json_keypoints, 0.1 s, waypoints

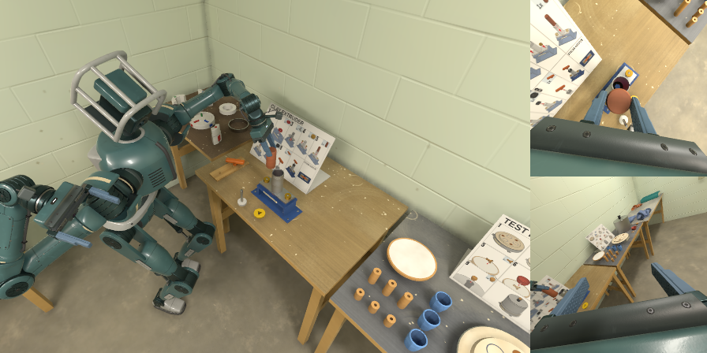R 178 -377 451, 96 -2 -29, -8 -98 -20, 110. L 507 176 295, 42 -7 -91, -17 -99 0, 41. Base. Camera 638 -721 1022, -12 71 -70, 98 19 2
{"right": {"points": [62.9, -375.0, 486.5, 182.9, -313.9, 464.4, 172.4, -440.8, 438.5]}, "left": {"points": [457.4, 184.4, 403.6, 502.2, 145.5, 294.9, 512.6, 205.7, 294.8]}, "base": [0.0, 0.0, 0.000]}

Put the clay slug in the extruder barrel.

{"right": {"points": [62.8, -375.3, 486.6, 182.8, -314.1, 464.5, 172.3, -441.1, 438.7]}, "left": {"points": [469.0, 179.3, 400.2, 514.6, 141.0, 292.0, 524.7, 198.5, 291.7]}, "base": [0.1, 0.1, 0.000]}
